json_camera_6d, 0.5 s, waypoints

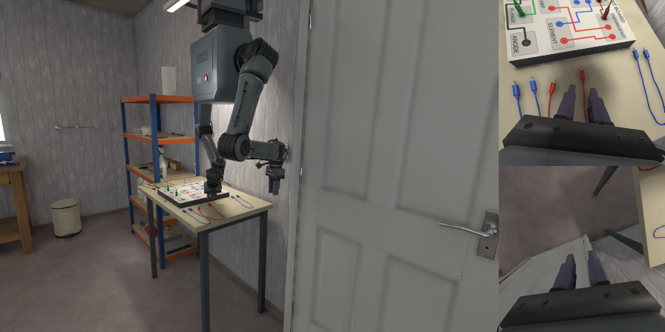R 117 125 1218, -6 98 21, -48 -21 85, 25. L -222 178 1456, -19 62 76, 96 -4 27, 25. Base. Camera 1355, 2 -98 -20
{"right": {"position": [0.117, 0.125, 1.218], "rotation": [-0.872, 0.045, -0.487, -0.485, -0.211, 0.849], "gripper": 0.025}, "left": {"position": [-0.222, 0.178, 1.456], "rotation": [-0.197, -0.785, 0.588, 0.961, -0.036, 0.274], "gripper": 0.025}, "base": [0.000, 0.000, 0.000]}

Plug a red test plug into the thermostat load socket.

{"right": {"position": [0.117, 0.125, 1.218], "rotation": [-0.872, 0.045, -0.487, -0.485, -0.211, 0.849], "gripper": 0.025}, "left": {"position": [-0.237, 0.203, 1.515], "rotation": [-0.324, -0.824, 0.465, 0.879, -0.079, 0.470], "gripper": 0.025}, "base": [0.000, 0.000, 0.000]}
